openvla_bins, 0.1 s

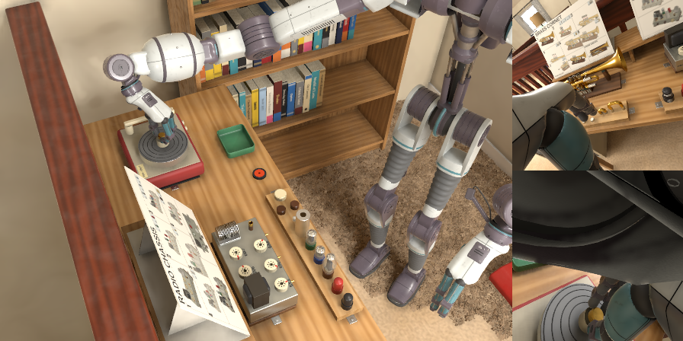R -299 -116 1791, 0 66 75, 80 46 -39, 18, tips 20 37 153, 34 75 155, 8 74 153. L 468 277 1342, 0 66 75, 68 -55 48, 119, tips 21 14 152, 30 -130 154, 6 -130 154. Base. Camera 1404, 0 -66 -75

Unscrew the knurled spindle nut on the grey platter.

128 129 129 128 150 154 54 128 125 128 128 132 128 128 132 129 128 128 128 128 128 128 255 128 128 128 128 128 128 128 128 128 128 128 128
